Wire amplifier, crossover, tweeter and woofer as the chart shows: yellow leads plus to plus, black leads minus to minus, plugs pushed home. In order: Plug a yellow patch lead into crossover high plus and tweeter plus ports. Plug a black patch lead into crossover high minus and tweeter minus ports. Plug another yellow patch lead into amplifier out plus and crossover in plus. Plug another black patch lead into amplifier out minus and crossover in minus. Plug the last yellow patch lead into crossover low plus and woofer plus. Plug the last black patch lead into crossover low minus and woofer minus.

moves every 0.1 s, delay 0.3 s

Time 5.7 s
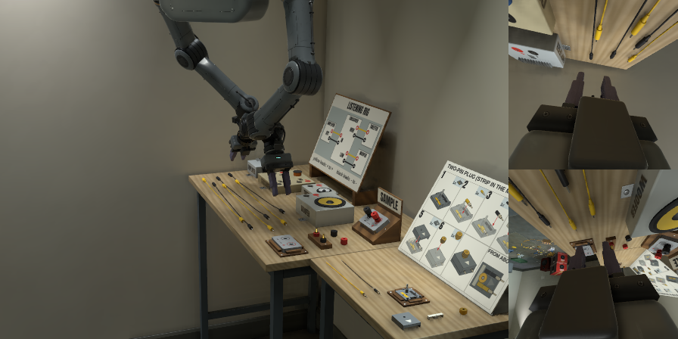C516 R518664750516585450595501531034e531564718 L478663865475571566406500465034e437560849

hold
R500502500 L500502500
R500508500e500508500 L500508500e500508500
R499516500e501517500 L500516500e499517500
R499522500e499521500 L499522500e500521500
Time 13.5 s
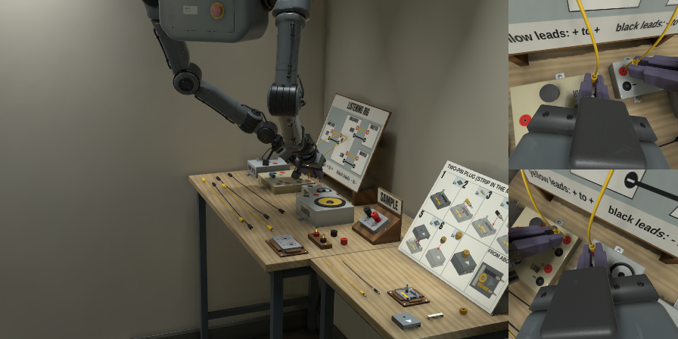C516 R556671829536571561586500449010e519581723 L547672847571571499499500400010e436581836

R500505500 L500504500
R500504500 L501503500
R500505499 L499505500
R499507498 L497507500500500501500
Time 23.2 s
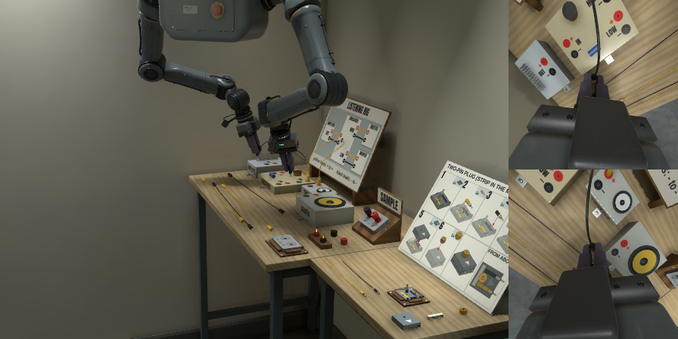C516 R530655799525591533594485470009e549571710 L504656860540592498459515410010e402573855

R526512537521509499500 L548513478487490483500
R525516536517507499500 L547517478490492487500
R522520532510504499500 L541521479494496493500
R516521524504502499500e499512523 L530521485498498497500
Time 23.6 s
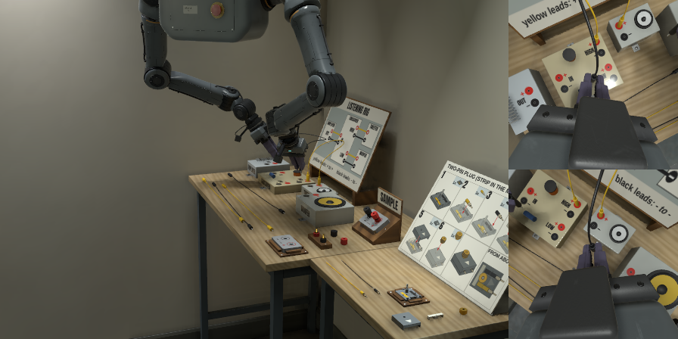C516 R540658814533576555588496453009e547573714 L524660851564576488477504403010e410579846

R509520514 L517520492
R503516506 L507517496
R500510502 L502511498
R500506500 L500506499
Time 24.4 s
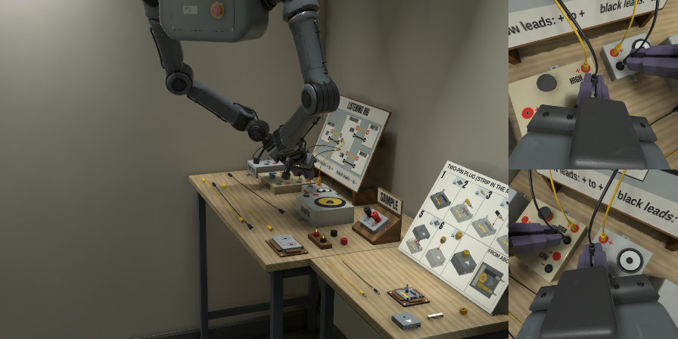C516 R548670826536571561586500449009e545579724 L538672844569571487482500402010e428581838

hold
hold
hold
R500504499501500500500 L500503500499500499500
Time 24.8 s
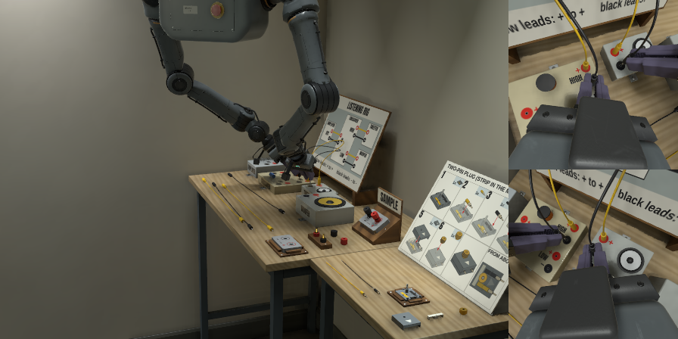C516 R548671826536571561586500449009e545579725 L538672844569571487482500402010e429581838

R500507499502500500500 L500505500498500498500
R500506499 L499505500
R500504500 L499504500
R500504500 L500504500
R500505499 L500505500
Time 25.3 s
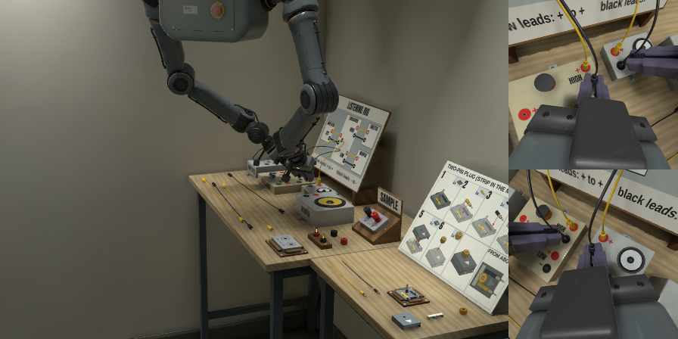C516 R548673825536570562586501449009e544580725 L538674844571569486481499402010e430581838

R499506498 L498506500500500501500
R498507497499500501500 L497508500
R498508497498500501500 L496509500501500502500
R498508497 L495509500
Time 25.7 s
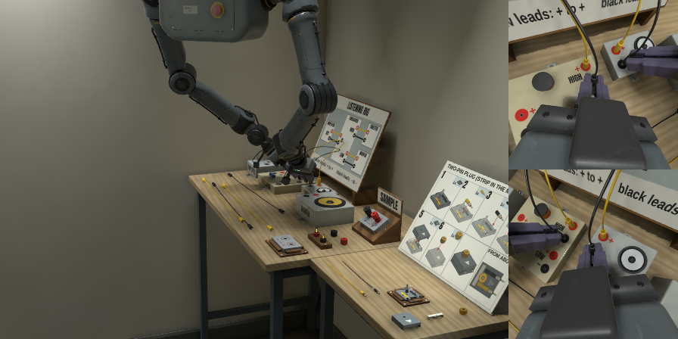C516 R548674825536569562586501449009e543580726 L538675844571569486481499402010e431581838

R498509496498499501500 L494510500
R498510496497499501500 L493511500500500503500
R498510495 L493511499
hold
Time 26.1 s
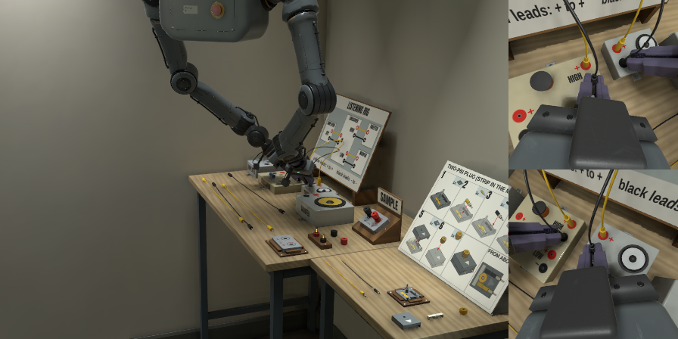C516 R548675825536569563586501449009e543580726 L538677844571569486481499402010e433581838

R498504497498500501500 L496505499500499502500
R499502499499501501500 L498502499500499501500
L499502499
hold
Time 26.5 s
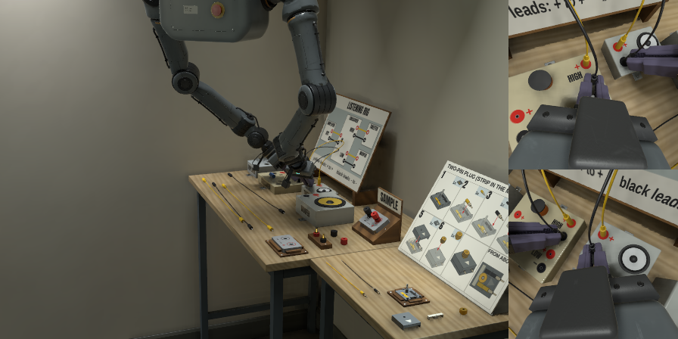C516 R548676825536569563586501450009e543581727 L538678844571569485481499402010e433581838

hold
R499502499500500500517 L499502499500500500516
hold
hold
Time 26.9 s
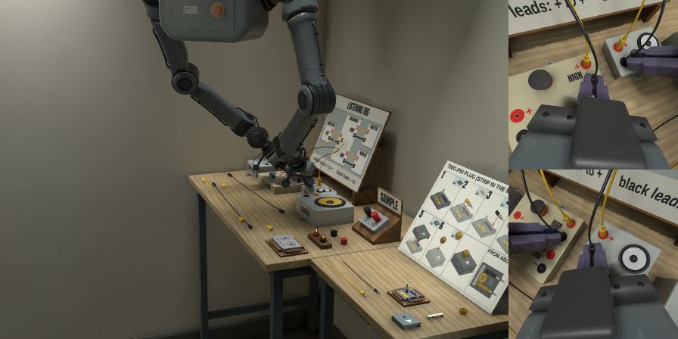C516 R548676825536569562586501449009e543581727 L538678844570570486482499402010e433581837

hold
hold
hold
hold
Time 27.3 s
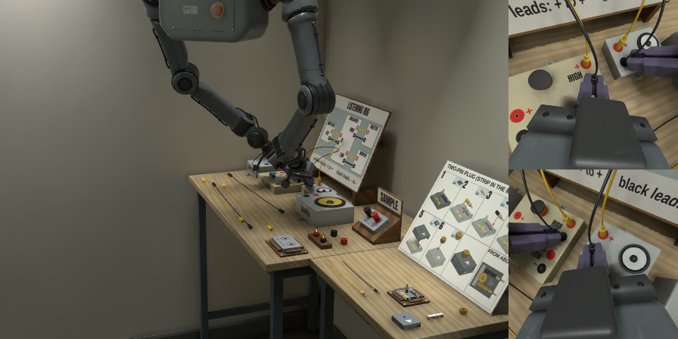C516 R548676825536569563586501449009e542581727 L538678844571569486482499402017e434581837

hold
hold
hold
R498496495 L494496501
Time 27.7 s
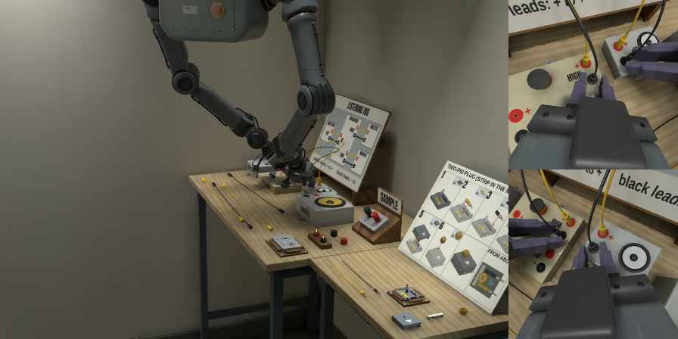C516 R547677825536569562586501449026e542581727 L538678844571570486482499402026e434581837

R492488486 L485488503
R484484472498499500500 L472483505501501502500
R479482460496498500500e507484469 L462481506503502504500
R478484455491495501500 L458484506507505507500
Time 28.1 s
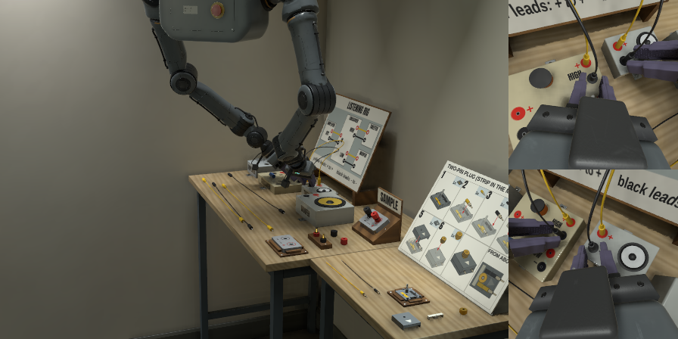C516 R546674822536569562586501449026e543579724 L535676845570570486482499402026e428582838

R478488454485492502500 L460488506511509513500e465491518
R480492457482490502500 L464491506514511517500
R482495461480489502500 L467493506515511518500
R482498461480489502500 L467497504515511518500
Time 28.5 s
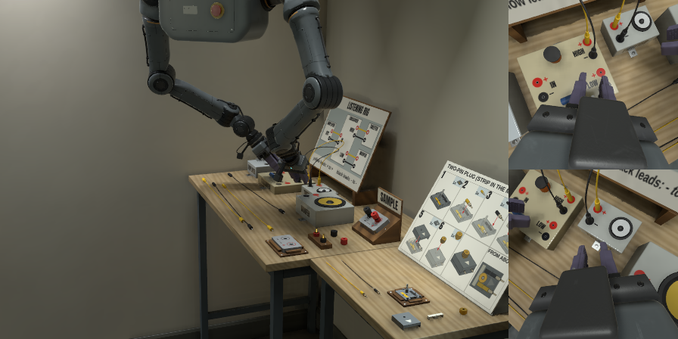C516 R537667803530578554590496456026e547571711 L517669847560579489474506404026e408580843

R482499461480489502500 L468498504516512518500
R482500461480489502500 L468499504516512519500
R483501461480490502500 L469500504515511519500
R483502461479490502500 L469502504515511519500
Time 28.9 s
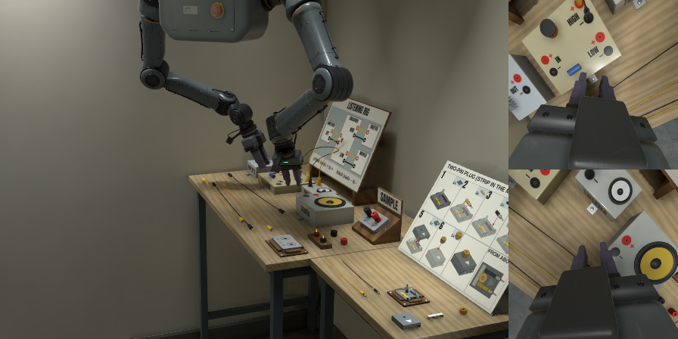C516 R529666785521592533596488474026e552566705 L503666849535594501455518413026e404577849

R483503463479489502500 L469503504516511519500
R483505465480489502500 L471504504516512519500
R484506465480490502500 L472505504515512519500
R485506467480490502500 L474506503515511519500
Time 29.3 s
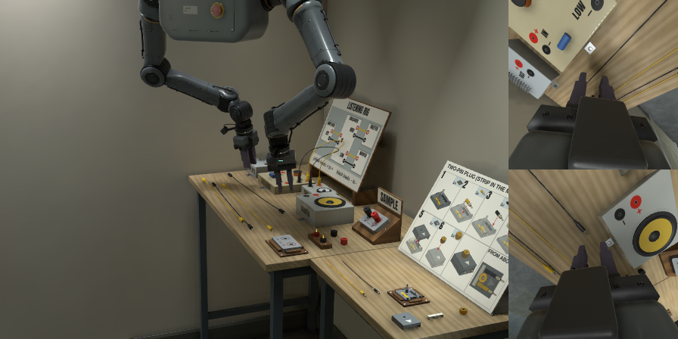C516 R521666768515599505599485495026e553564704 L489667850509598519435521426026e405576851

R486507468480489502500 L475506503516511518500
R487508471480489502500 L477507503516511518500
R487509474480490502500 L479508503516511518500
R489510476481491502500 L481510501514510517500
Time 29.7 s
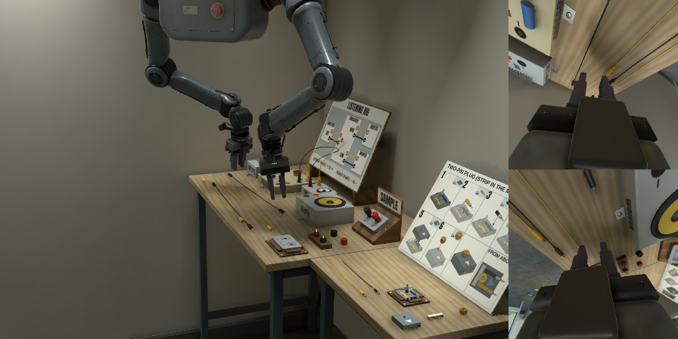C516 R515669753514596478598489515026e550567706 L477669851488590541419515444026e411576852

R490511478484492502500 L483511501512508515500
R492513482489494501500 L487512502509506510500
R495514487494497500500 L491513501504503505500
R497511493 L495511501501501502500
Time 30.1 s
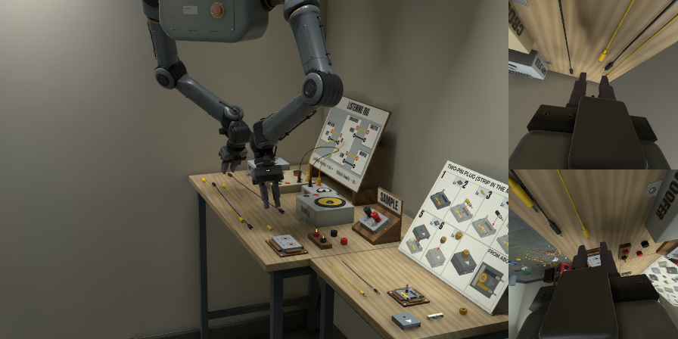C516 R510674742517587454595498531026e543572710 L468673852474575562409503459026e421578848

hold
hold
L500500500
hold
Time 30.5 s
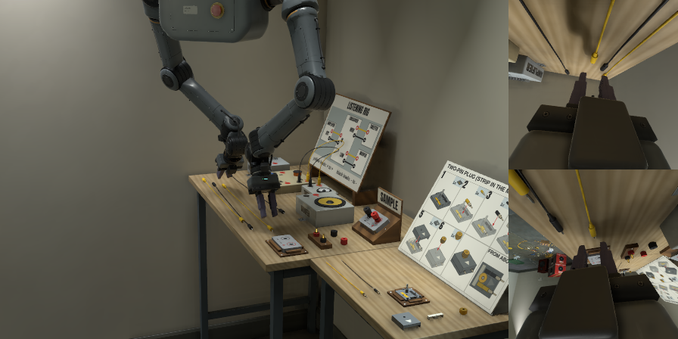C516 R508678738518585450594500534026e539574711 L466678852473571565408500462026e424579847

hold
R500501500
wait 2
R501502502498500500494 L502509500500501500494
R501504503495500499500 L503517501500503500500
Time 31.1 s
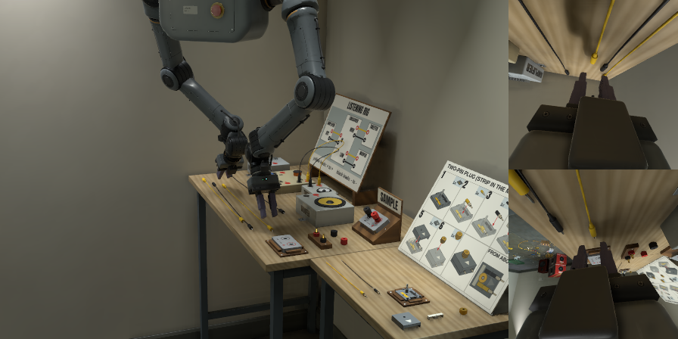C516 R509678738518585450594500534026e539574711 L466678852473571565408500462026e424579847

R501505503494499498500 L503517502
R501505502493499497500 L501515501500501500500
R501505500492499497500 L501513499
R501506501492500497500 L500509499
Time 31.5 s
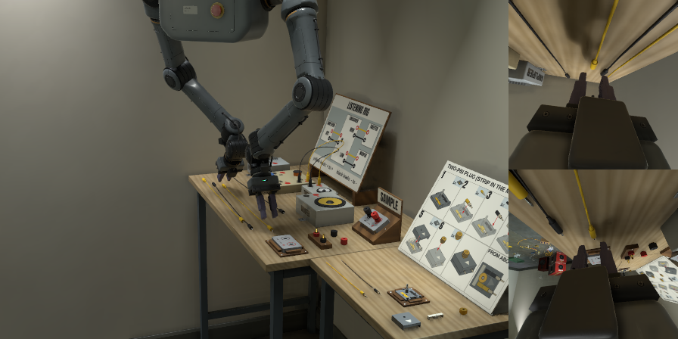C516 R509680739519582446594500534026e537576714 L466682853475571566407500464026e429579845

R501506500493500498500 L500504500
R501506500494500498500
R500508499496499499500
R500510501
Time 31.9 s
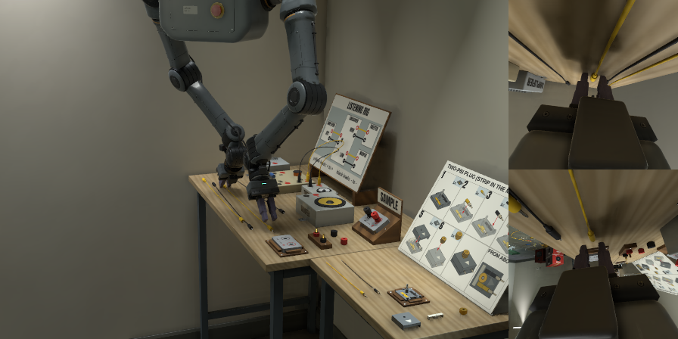C516 R509682739523574437594500535020e533580721 L467687853475571566407500464020e433579843

R500509500499500500500
R500507500
hold
hold
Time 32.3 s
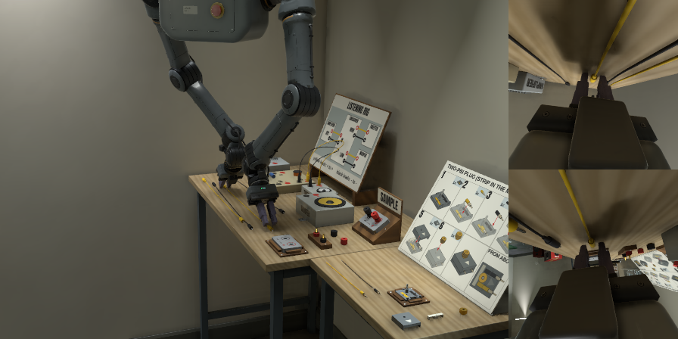C516 R510686739525571434593500536020e530582725 L467687853475571566407500464020e432579843

hold
R500500500501500500480 L500500500500500500480
hold
hold
hold
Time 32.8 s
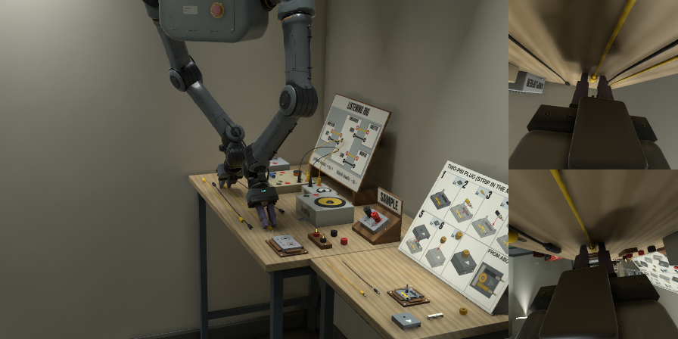C516 R509687739525571434594500535020e529582725 L467687853475571566407500464020e432579843

hold
hold
R500499500 L500499500
R500491500504500501500 L500492499
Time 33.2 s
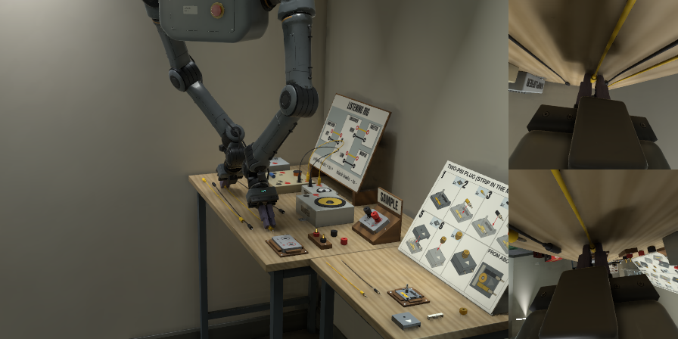C516 R509687739525571434594500535010e529582725 L467687853475571566407500464010e432579843

R500481501510500503500 L501483499
R501474503516501505500 L503477500499498497500
R502470508521502505500 L504474502497495494500
R502470515522504503500 L507473505494491488500
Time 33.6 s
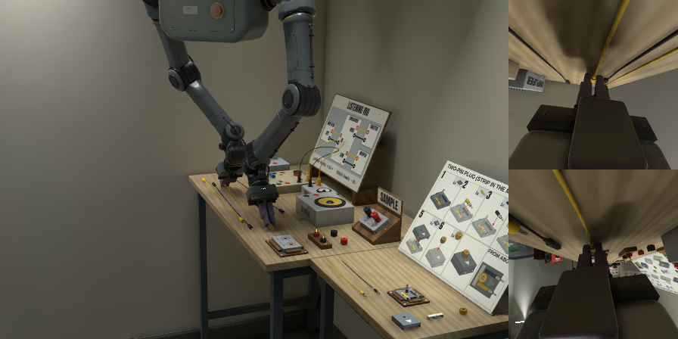C516 R509683740523576440594500535010e534579720 L467683852475571566407500464010e430579845

R503473520520507500500 L510473507491487483500
R503477526519508499500 L511475510490485481500
R504481530518508499500 L512478511489485480500
R505483533517508499500 L515481511489485480500
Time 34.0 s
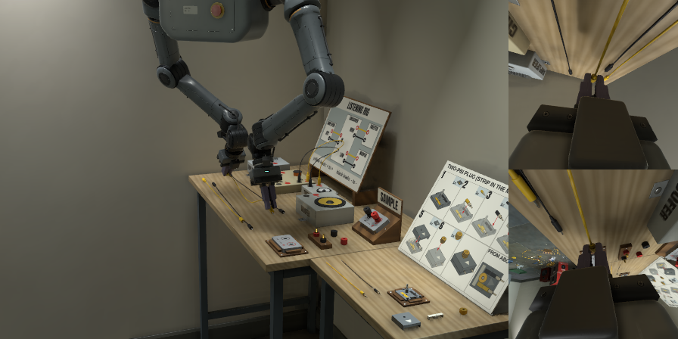C516 R510670745516592465596494528010e550570709 L470672854480580556413512452010e416576852

R505484538517508499500 L516482513490485480500
R506486544517508499500 L517483515490485480500e477491507
R506488550517508499500 L518485517489485480500
R506490555516508499500 L520487519489486480500
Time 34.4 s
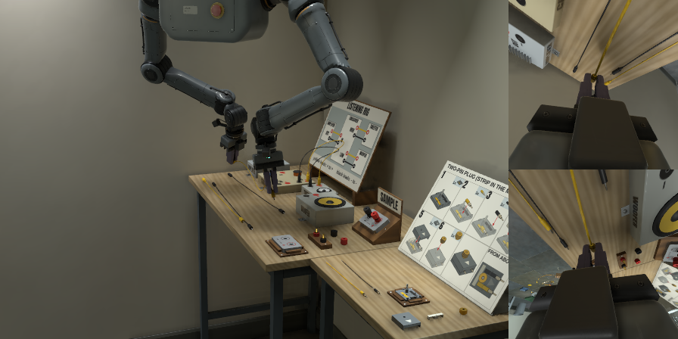C516 R512662760514598489598487514010e562568715 L476662859495592540433527431010e402573856

R507492558516508500500 L521488519490486480500
R508494563517508500500 L523490521490485480500
R509495566517508500500 L524493521489485480500
R509497569518508500500 L524495523489486480500
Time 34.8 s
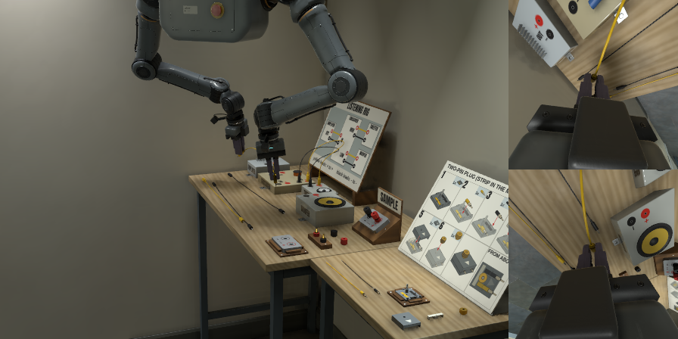C516 R514657784515598512599485498010e564571724 L484656867517595526460531414010e394570857

R508500570518507500500 L524497523490486480500
R508502570519507500500 L524500522490485480500
R508503569519507500500e485513527 L524502522490485481500
R508506569519507500500e484513531 L524504523490486481500
